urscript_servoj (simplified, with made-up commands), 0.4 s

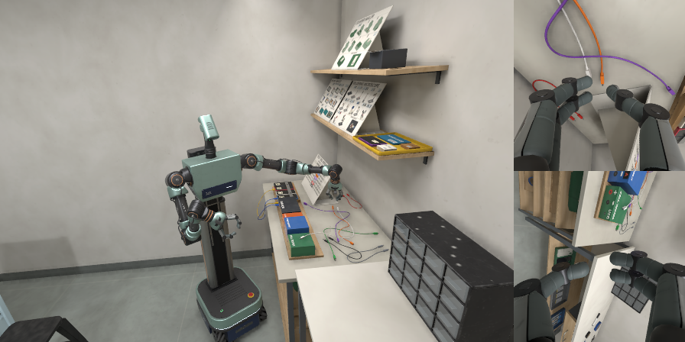R joints 20 0 128 49 -110 -47, 481 -70 1063, 33 71 -62, 0 66 75, 23, tips 0 -21 129, 12 20 131, -12 20 131. L joints 15 69 69 48 -103 21, 370 721 941, -21 22 -95, -73 -68 0, 17, tips 0 18 145, 12 -17 146, -12 -16 147. Torso joints 701. Base. Camera 1527 -531 1800, -81 46 -35, 52 85 -8
right: servoj([0.3445, 0.0041, 2.2293, 0.8633, -1.9188, -0.8220])
right: rq_move(208)
right: set_thumb([0.000, -0.021, 0.129])
right: set_index([0.012, 0.020, 0.131])
right: set_middle([-0.012, 0.020, 0.131])
left: servoj([0.2567, 1.1963, 1.2023, 0.8459, -1.7950, 0.3612])
left: rq_move(220)
left: set_thumb([0.000, 0.018, 0.145])
left: set_index([0.012, -0.017, 0.146])
left: set_middle([-0.012, -0.016, 0.147])
set_torso([0.701])
set_base([0.000, 0.000, 0.0000])

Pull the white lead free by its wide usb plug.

right: servoj([0.3442, 0.0064, 2.2284, 0.8653, -1.9169, -0.8215])
right: rq_move(207)
right: set_thumb([0.000, -0.020, 0.129])
right: set_middle([-0.012, 0.019, 0.131])
left: servoj([0.3454, 1.1660, 0.9097, 0.7961, -1.6158, 0.3343])
left: rq_move(219)
set_base([0.000, 0.000, -0.0003])
